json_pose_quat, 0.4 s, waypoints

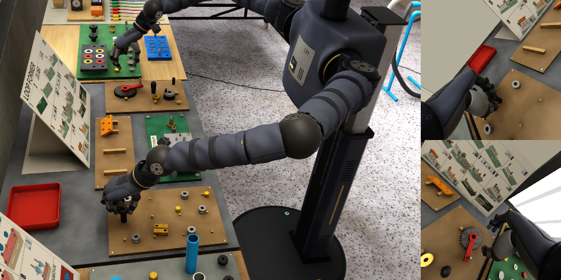R 621 -367 112, 0 0 -100, 99 16 0, 42, tips 15 18 124, 24 75 125, 6 75 125, -10 40 66, -21 39 60. L 674 293 46, 0 0 -100, -93 36 0, 18, tips 15 -29 124, 24 -61 126, 6 -62 125, -10 -40 64, -21 -39 58. Base. Camera 685 1109 890, -21 -77 -60, -97 21 8
{"right": {"position": [0.621, -0.367, 0.112], "rotation": [0.001, 0.649, 0.761, 0.001], "gripper": 0.042, "thumb": [0.015, 0.018, 0.124], "index": [0.024, 0.075, 0.125], "middle": [0.006, 0.075, 0.125], "ring": [-0.010, 0.040, 0.066], "little": [-0.021, 0.039, 0.060]}, "left": {"position": [0.674, 0.293, 0.046], "rotation": [0.000, -0.568, 0.823, 0.000], "gripper": 0.018, "thumb": [0.015, -0.029, 0.124], "index": [0.024, -0.061, 0.126], "middle": [0.006, -0.062, 0.125], "ring": [-0.010, -0.040, 0.064], "little": [-0.021, -0.039, 0.058]}, "base": [0.000, 0.000, 0.000]}

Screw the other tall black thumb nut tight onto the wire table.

{"right": {"position": [0.620, -0.367, 0.112], "rotation": [0.000, 0.649, 0.760, 0.003], "gripper": 0.041, "index": [0.024, 0.075, 0.126], "ring": [-0.010, 0.040, 0.065], "little": [-0.021, 0.039, 0.059]}, "left": {"position": [0.670, 0.287, 0.086], "rotation": [-0.002, -0.569, 0.823, 0.003], "gripper": 0.003, "thumb": [0.017, -0.045, 0.120], "index": [0.022, -0.051, 0.122], "middle": [0.006, -0.056, 0.123], "ring": [-0.010, -0.040, 0.060], "little": [-0.020, -0.040, 0.054]}, "base": [0.000, 0.000, -0.001]}
